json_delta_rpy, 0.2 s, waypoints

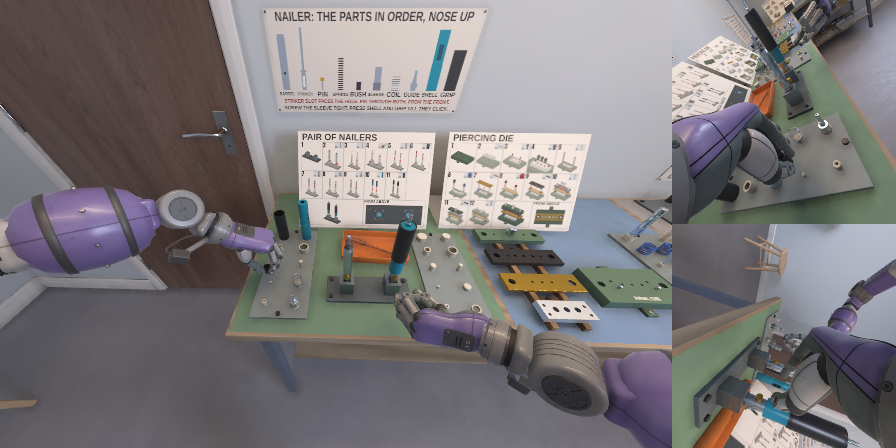R 434 -89 886, 86 37 -34, -40 92 0, 12, tips 15 28 124, 15 66 125, 6 43 74, -10 40 66. L 472 236 855, 2 -5 -100, -40 92 -5, 5, tips 15 -36 124, 23 -55 125, 6 -58 125, -10 -41 58. Base. Head 10 42. Camera 177 14 1295, 73 13 -67, 17 -99 0

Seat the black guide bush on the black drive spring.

{"right": {"position": {"x": 0.0, "y": -0.1, "z": -0.1}, "thumb": {"thumb_x": 0.1, "thumb_y": 0.0, "thumb_z": 0.0}, "index": {"index_x": -0.2, "index_y": -0.3, "index_z": -0.1}, "middle": {"middle_x": 0.4, "middle_y": 0.1, "middle_z": 0.3}, "ring": {"ring_x": 0.0, "ring_y": 0.1, "ring_z": 0.0}}, "left": {"position": {"x": 2.1, "y": -21.7, "z": 44.3}, "rotation": {"roll": 0.0, "pitch": 0.2, "yaw": -0.1}, "grip": 0.00, "thumb": {"thumb_x": 1.1, "thumb_y": -10.3, "thumb_z": -3.4}, "index": {"index_x": -0.4, "index_y": 3.7, "index_z": -1.5}, "middle": {"middle_x": -0.1, "middle_y": 5.6, "middle_z": -2.6}, "ring": {"ring_x": 0.0, "ring_y": -0.8, "ring_z": -1.6}}, "base": {"forward": -0.1, "left": 0.0, "turn_left": 0.0}}
